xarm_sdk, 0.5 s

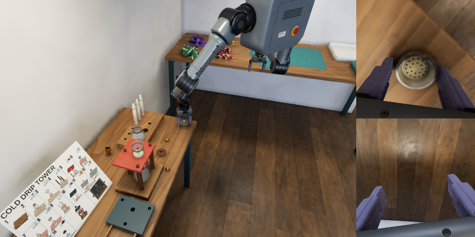R 329 -380 910, 0 0 -100, 58 82 0, 94. L 269 348 741, 0 0 -100, -36 -93 0, 68. Base. Camera -756 1049 1763, 66 -42 -62, -54 -84 -1
right.set_servo_cartesian([329.4, -379.6, 909.8, 179.8, -0.2, 144.8])
right.set_gripper_position(850)
left.set_servo_cartesian([269.4, 348.4, 740.6, -179.9, -0.2, -21.2])
left.set_gripper_position(616)
base.move(0.0, 0.0, 0.0)

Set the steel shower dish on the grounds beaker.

left.set_servo_cartesian([264.2, 355.8, 755.7, -179.9, -0.2, -21.1])
left.set_gripper_position(413)
